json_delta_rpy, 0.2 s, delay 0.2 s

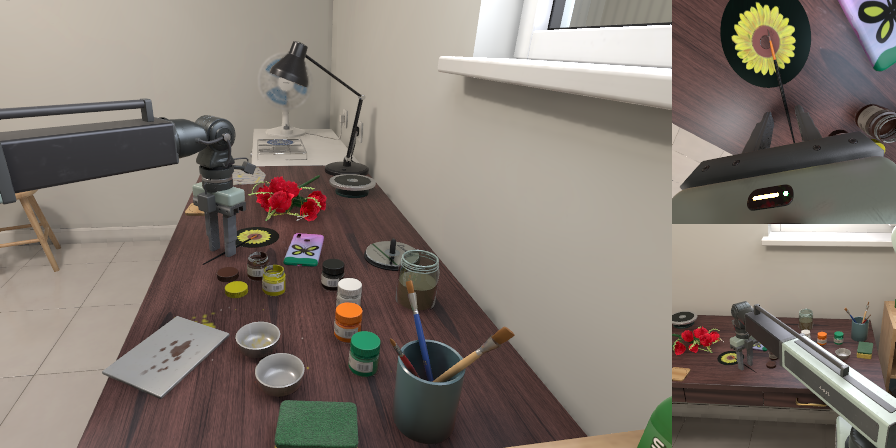R 519 -590 764, 0 1 -100, -65 -76 -1, 38. Camera -364 -687 1193, 91 -16 -39, -16 -99 3

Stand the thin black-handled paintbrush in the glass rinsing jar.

{"arm": {"grip": 0.00}}
